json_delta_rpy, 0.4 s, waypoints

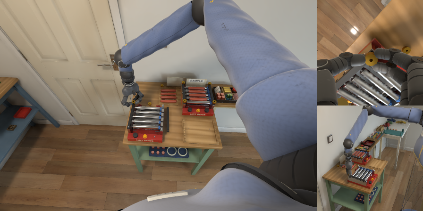R 795 -75 101, 0 0 -100, 32 -95 0, 14, tips 0 -20 158, 15 17 160, -15 16 160. Base. Head -19 51. Camera 132 -30 871, 59 -20 -78, -33 -94 0

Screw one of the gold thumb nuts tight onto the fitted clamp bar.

{"arm": {"position": {"x": 1.4, "y": 1.7, "z": 0.6}, "rotation": {"roll": 0.1, "pitch": -0.4, "yaw": -47.7}, "grip": 0.00, "thumb": {"thumb_x": 0.0, "thumb_y": 8.3, "thumb_z": -3.5}, "index": {"index_x": 0.0, "index_y": -6.6, "index_z": -2.6}, "middle": {"middle_x": 0.0, "middle_y": -5.4, "middle_z": -2.2}}}
